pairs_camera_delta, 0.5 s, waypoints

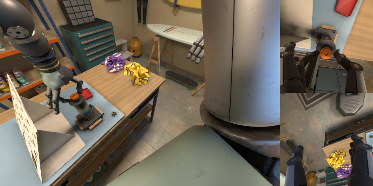R 288 -175 444, 0 66 75, -87 37 -33, 126, tips 0 -75 145, 23 74 147, 0 74 147, -23 74 147. L -297 11 451, 0 65 76, 56 -63 54, 38, tips 0 29 145, 23 -86 141, 0 -27 146, -23 -86 141. Base. Camera 578, 0 -66 -75

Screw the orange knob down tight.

R: position x=+0 y=+0 z=+0 | L: position x=+0 y=+0 z=+1 rotation rx=-0.3 ry=-44.6 rz=-51.1 grip=+1 thumb thumb_x=+0 thumb_y=+0 thumb_z=+0 index index_x=+0 index_y=-15 index_z=-11 middle middle_x=+0 middle_y=-1 middle_z=+0 ring ring_x=+0 ring_y=-16 ring_z=-11 | base forward=+0 left=+0 turn_left=+0.0
